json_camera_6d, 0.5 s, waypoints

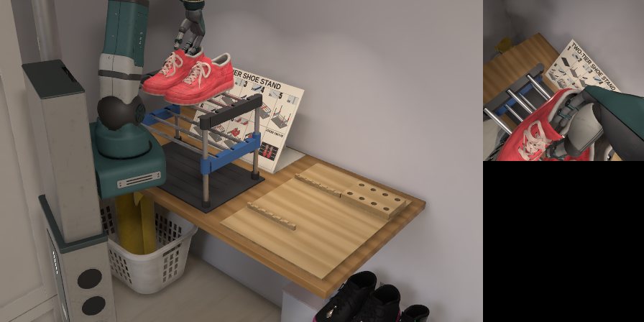R -181 -345 1713, -40 92 -3, 49 24 84, 35, tips 10 4 124, 24 52 125, 7 56 127. Base. Camera 929, 2 -88 -48
{"arm": {"position": [-0.181, -0.345, 1.713], "rotation": [-0.773, -0.317, 0.549, 0.494, 0.240, 0.835], "gripper": 0.035, "thumb": [0.010, 0.004, 0.124], "index": [0.024, 0.052, 0.125], "middle": [0.007, 0.056, 0.127]}, "base": [0.000, 0.000, 0.000]}

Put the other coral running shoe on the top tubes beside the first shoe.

{"arm": {"position": [-0.173, -0.392, 1.696], "rotation": [-0.773, -0.317, 0.549, 0.494, 0.241, 0.835], "gripper": 0.035, "thumb": [0.011, 0.004, 0.124], "index": [0.024, 0.051, 0.125], "middle": [0.007, 0.056, 0.127]}, "base": [0.000, 0.000, 0.000]}
